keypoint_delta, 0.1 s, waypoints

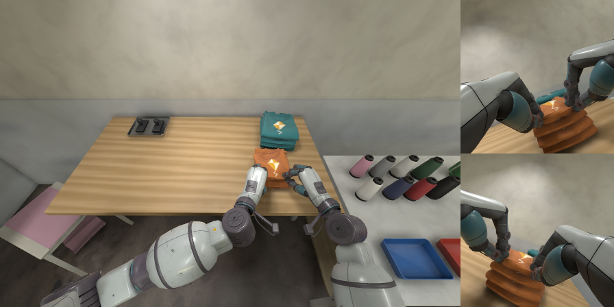R 229 583 402, -33 68 66, -5 -71 70, 0, tips 20 48 154, 31 63 155, 5 62 154. L 131 580 404, 35 67 65, -6 71 -70, 0, tips 19 -48 154, 28 -61 154, 5 -61 154. Base. Head 0 48. Camera 672, 0 74 67, 100 0 0

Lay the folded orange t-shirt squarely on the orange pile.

R500500500501507494500494507t501491498i500514500m501514500 L501500500498508493499493508t502509499i502484500m501484500 B500500500 E498500
